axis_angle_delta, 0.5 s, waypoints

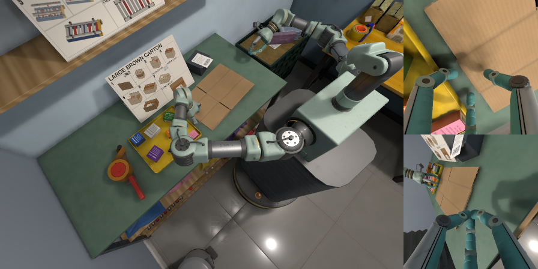R 601 -186 915, 4 82 -57, -3 -57 -82, 0, tips 0 -8 147, 6 3 148, -6 3 148. L 490 335 847, 3 -19 -98, 20 -96 19, 56, tips 0 36 147, 31 -18 147, -31 -18 147. Base. Camera 10 579 1782, 35 -21 -91, -60 -80 -5

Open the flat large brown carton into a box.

right position: -0.1 -0.5 -5.4; rotation: 0.89 0.43 -0.13 0.4; thumb: 0.0 0.4 -0.2; index: -0.7 -0.4 -0.3; middle: 0.7 -0.4 -0.3
left position: 0.0 0.0 -0.2; rotation: 0.01 -0.98 0.19 0.6; gripper: 5.6; thumb: 0.0 0.0 0.0; index: 0.0 0.0 0.0; middle: 0.0 0.0 0.0
base: 0.0 0.0 0.0
